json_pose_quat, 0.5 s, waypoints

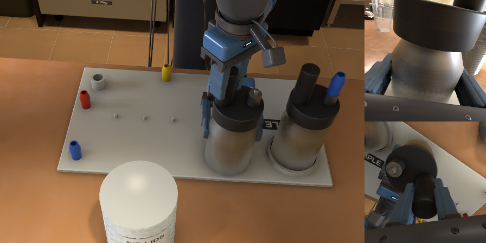R 666 73 221, 0 0 -100, 72 -69 0, 30. L 663 101 95, 99 6 -8, 6 -100 0, 91. Camera 1193 20 736, -65 -2 -76, -9 99 5
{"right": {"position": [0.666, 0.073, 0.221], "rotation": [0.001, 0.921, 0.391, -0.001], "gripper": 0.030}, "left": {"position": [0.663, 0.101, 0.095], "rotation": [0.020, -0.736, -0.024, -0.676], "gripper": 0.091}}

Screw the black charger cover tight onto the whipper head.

{"right": {"position": [0.667, 0.073, 0.220], "rotation": [0.001, 0.944, 0.330, -0.001], "gripper": 0.041}, "left": {"position": [0.662, 0.101, 0.091], "rotation": [0.020, -0.738, -0.025, -0.674], "gripper": 0.081}}
